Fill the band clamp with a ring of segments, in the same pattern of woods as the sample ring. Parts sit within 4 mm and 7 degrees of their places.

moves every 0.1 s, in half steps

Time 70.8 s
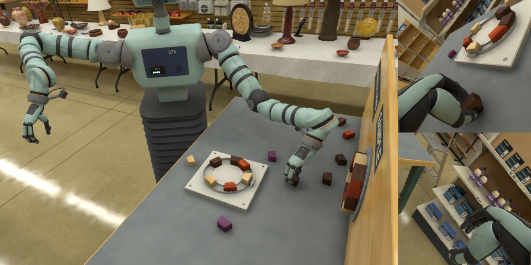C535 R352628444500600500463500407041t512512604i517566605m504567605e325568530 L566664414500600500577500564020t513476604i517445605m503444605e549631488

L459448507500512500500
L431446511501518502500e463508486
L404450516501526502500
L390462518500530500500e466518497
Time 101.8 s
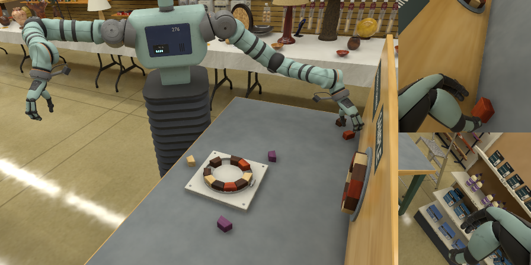C535 R358611452500600500464500407041t512512604i517566605m504567605e328558538 L636659473523597496465512593042t513488604i518434605m503434605e580620558

L503502503
hold
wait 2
L499498503
L496498502
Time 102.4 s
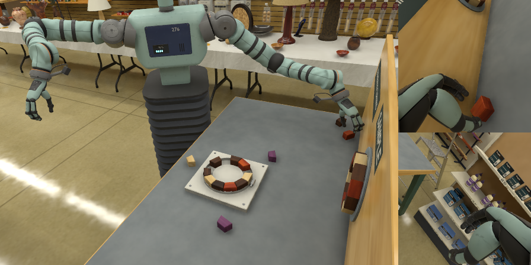C535 R357611452500600500464500407041t512512604i517566605m504567605e328558538 L637659473524597496465512593042t513488604i518434605m503434605e580620558

hold
hold
hold
L499516503t500494500i500505500m500505500
L499532503t500488500i500511500m500510500
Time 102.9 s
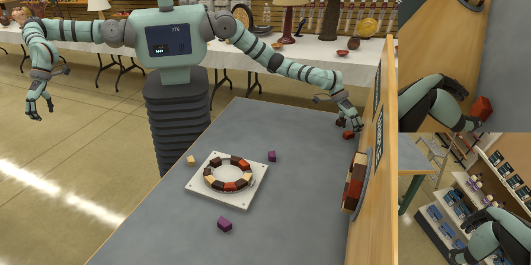C535 R357611452500600500464500407041t512512604i517566605m504567605e328558538 L636661473524597496465512593040t513487604i518435605m503434605e580621558

L500526500t500488500i500512500m500511500
L500512500t500497500i500503500m500503500
L499504503t500495499i500503499m500501500
Lt501487496i500507498m500503499
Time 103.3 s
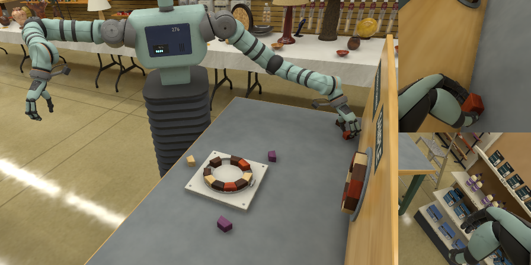C535 R357611452500600500464500407041t512512604i517566605m504567605e328558538 L636665473524597496465512593024t513479604i518443605m503442605e579622557

Lt502479493i499513496m500506498
Lt502481494
Li499514496m501507498
L500494500
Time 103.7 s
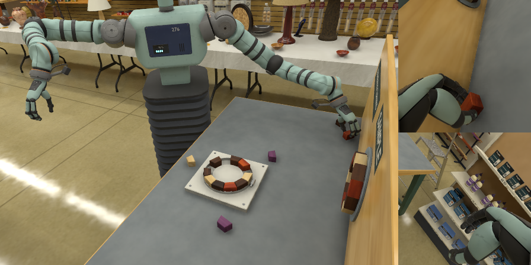C535 R357611452500600500464500407041t512512604i517566605m504567605e328558538 L636666473524597496465512593020t513476604i517444605m503443605e579622557

L500482500t502482494
L494468501500502500500t502481494
L472452495500514500500
L442442488501528502500
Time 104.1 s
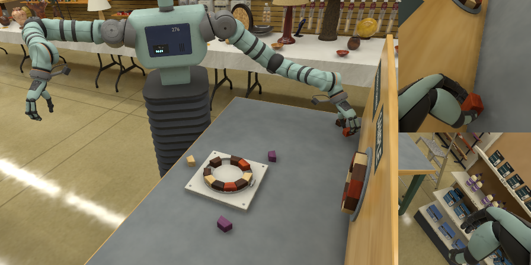C535 R357611452500600500464500407041t512512604i517566605m504567605e328558538 L635661472524597496467512593020t513476604i517444605m504443605e580620559

L412444480501542502500
L390456474500554500500e506492515
L381474472500560500500e502498504
L380490470501562502500e499500494
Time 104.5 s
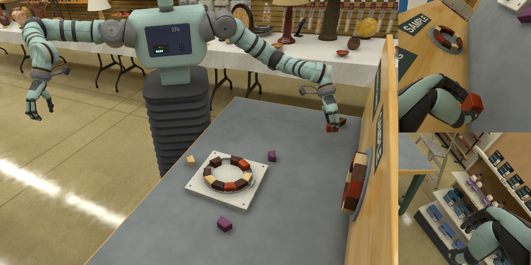C535 R357611452500600500464500407041t512512604i517566605m504567605e328558538 L611651465521597487506512599020t513476604i517444605m504443605e581618562

L382496469499562503500e498502481
L382498469499560503500e497504473
L379496468501560502500e496504462
L380496470501562502500e494504452
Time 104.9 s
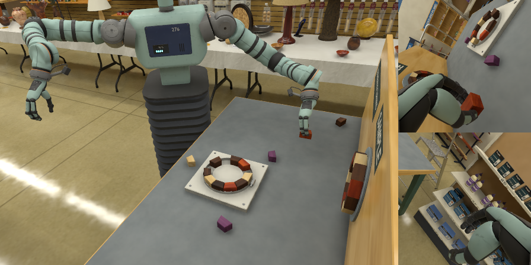C535 R357611452500600500464500407041t512512604i517566605m504567605e328558538 L585651458513597480549511586020t513476604i517444605m504443605e581619556

L382496469499562503500e488506444
L382496469499560503500
L382498469501560502500
L381498467500562500500
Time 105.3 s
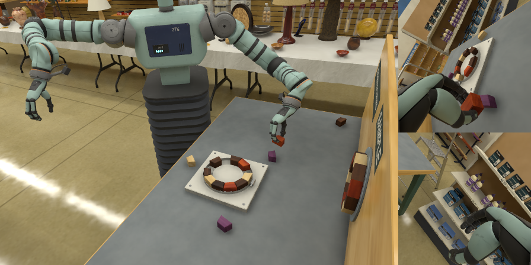C535 R357611452500600500464500407041t512512604i517566605m504567605e328558538 L562651451504597477579511560020t513476604i517444605m504443605e578620542

L381496467498562501500
L380496470499560503500e453502409
L382494469501560502500e443500405
L383494468500560500500
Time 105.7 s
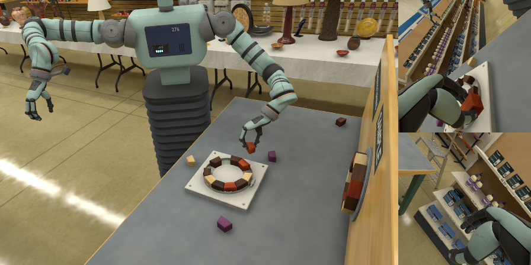C535 R357611452500600500464500407041t512512604i517566605m504567605e328558538 L535651443492597478598512518020t513476604i517444605m504443605e569620522

L382496469500558500500
L385496467498558501500
L398496473498552501500
L414496479500542500500
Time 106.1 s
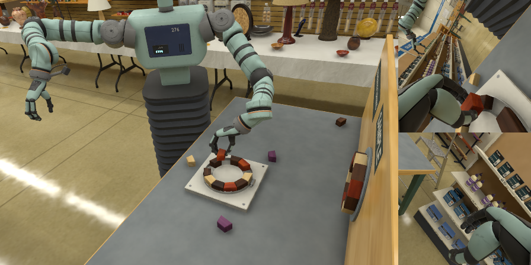C535 R357611452500600500464500407041t512512604i517566605m504567605e328558538 L506651434483597484594512469020t513476604i517444605m504443605e552615501

L437500486500530500500
L461504491500520500500
L481502497500510500500
hold
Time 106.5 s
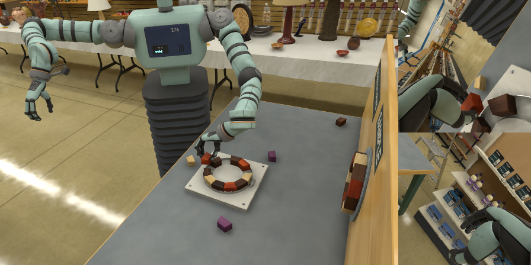C535 R357611452500600500464500407041t512512604i517566605m504567605e328558538 L496652432480597488587512453020t513476604i517444605m504443605e541610493

hold
hold
hold
hold
L503496501
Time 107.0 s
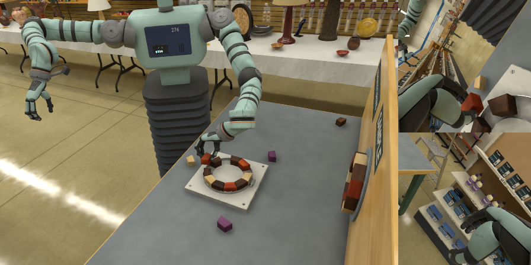C535 R357611452500600500464500407041t512512604i517566605m504567605e328558538 L496652432480597488587512453020t513476604i517444605m504443605e541610493

L504496500
R502496504
hold
hold
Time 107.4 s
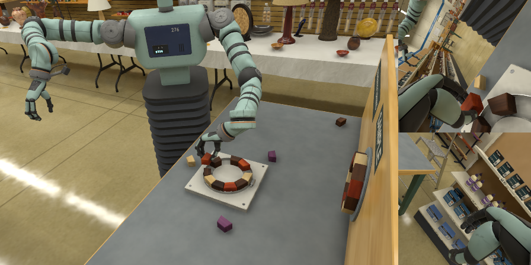C535 R357611452500600500464500407041t512512604i517566605m504567605e328557539 L496652431480597488588512453020t513476604i517444605m504443605e541610493

L502504505498502501500
L501512506
L501518506499502498500
L502518504
